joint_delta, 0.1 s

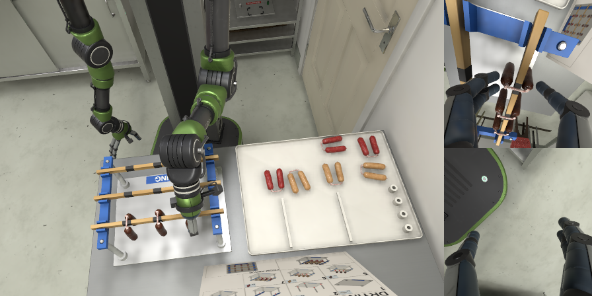R joints 38 -4 28 -2 -54 -2, 146 -272 482, 14 -10 -99, 81 -57 17, 126, tips 0 -75 146, 12 74 147, -12 74 147. L joints -3 12 107 -11 -83 -151, 585 198 974, 3 -15 -99, 90 43 -4, 60, tips 0 39 145, 12 -38 147, -12 -38 147. Torso joints 677. Base. Camera 845 383 1820, -48 -13 -87, -16 98 -6

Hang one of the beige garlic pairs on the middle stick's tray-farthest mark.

R500500500500500500500t500500500i500500500m500500500 L511511542491445503500t500500500i500499500m500499500 B500500500
